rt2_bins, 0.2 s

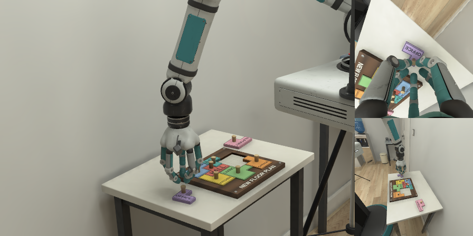R 432 299 61, 0 0 -100, 100 -7 0, 25, tips 0 -20 146, 19 -6 146, 12 17 147, -12 16 146, -19 -6 147. Base. Camera -769 1165 752, 77 -55 -33, -60 -80 -6

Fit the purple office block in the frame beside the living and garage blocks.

0 128 128 127 128 128 128 215 128 128 128 128 128 128 128 128 128 128 128 128 128 128 128 128 128 128
